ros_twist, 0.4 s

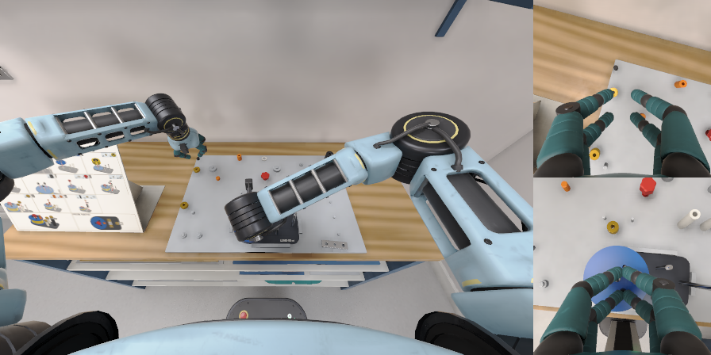R 360 43 94, 42 5 -91, 10 -100 -1, 0, tips 19 -6 131, 19 7 131, -19 8 130, -19 -5 130. L 593 262 144, 41 11 -91, 26 -97 0, 22, tips 19 19 131, 19 -19 131, -19 -20 131, -19 19 132. Base. Head 0 52. Camera 128 2 578, 62 0 -78, 0 -100 0

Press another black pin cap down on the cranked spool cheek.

right_twist: {linear: {x: 0.007, y: -0.013, z: 0.062}, angular: {x: 0.00, y: 0.00, z: 0.00}}
right_gripper: {position: 0.000}
right_thumb: {thumb_x: 0.000, thumb_y: -0.003, thumb_z: 0.002}
right_index: {index_x: 0.000, index_y: 0.003, index_z: 0.002}
right_middle: {middle_x: 0.000, middle_y: 0.003, middle_z: 0.002}
right_ring: {ring_x: 0.000, ring_y: 0.000, ring_z: 0.000}
left_twist: {linear: {x: 0.002, y: 0.000, z: -0.001}, angular: {x: 0.00, y: 0.00, z: 0.00}}
left_gripper: {position: 0.022}
left_thumb: {thumb_x: 0.000, thumb_y: 0.000, thumb_z: 0.000}
left_index: {index_x: 0.000, index_y: 0.000, index_z: 0.000}
left_middle: {middle_x: 0.000, middle_y: 0.000, middle_z: 0.000}
left_ring: {ring_x: 0.000, ring_y: 0.000, ring_z: 0.000}
cmd_vel: {linear: {x: 0.000, y: 0.000}, angular: {z: 0.000}}
head: {pan: 0.00, tilt: 0.00}
